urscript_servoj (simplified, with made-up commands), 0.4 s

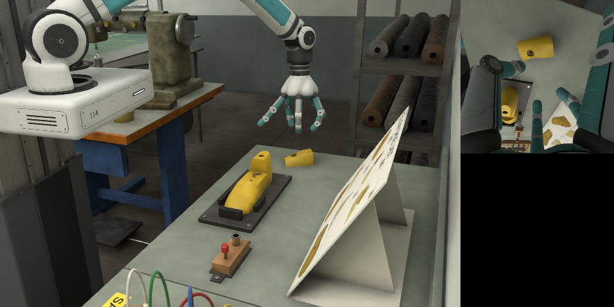R joints -49 56 73 -7 54 99, 497 468 130, 4 -11 -99, 70 -71 10, 68, tips 0 -42 146, 112 -36 130, 25 34 147, -25 34 147, -111 -36 131. Torso joints 780. Camera 729 -790 568, -31 87 -38, 94 33 -4
servoj([-0.8579, 0.9822, 1.2802, -0.1228, 0.9398, 1.7333])
rq_move(145)
set_thumb([0.000, -0.042, 0.146])
set_index([0.112, -0.036, 0.130])
set_middle([0.025, 0.034, 0.147])
set_ring([-0.025, 0.034, 0.147])
set_little([-0.111, -0.036, 0.131])
set_torso([0.780])

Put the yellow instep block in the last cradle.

servoj([-0.8600, 1.1642, 1.0349, -0.0903, 1.0529, 2.1352])
rq_move(144)
set_thumb([0.000, -0.043, 0.146])
set_index([0.113, -0.036, 0.130])
set_middle([0.025, 0.035, 0.147])
set_ring([-0.025, 0.035, 0.147])
set_little([-0.113, -0.037, 0.129])
